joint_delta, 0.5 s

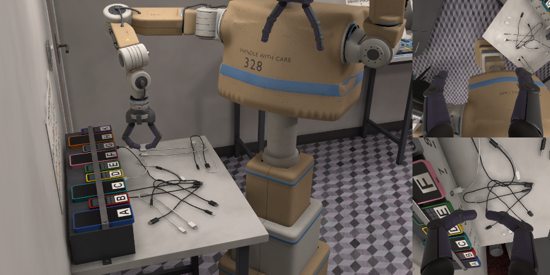R joints 99 56 -117 120 -68 -6 28, 319 -342 152, 3 3 -100, -56 83 0, 14, tips 0 -16 130, 0 15 131. L joints 170 7 -117 95 -73 77 -101, 257 126 559, 0 0 -100, 0 -100 0, 126, tips 0 75 146, 0 -74 147. Torso joints 617. Base. Camera 1340 610 870, -74 -51 -44, -56 83 -2

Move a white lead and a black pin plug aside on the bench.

R500505499503501498498499t500499500i500500500 L501497503499499502503500 B513528561
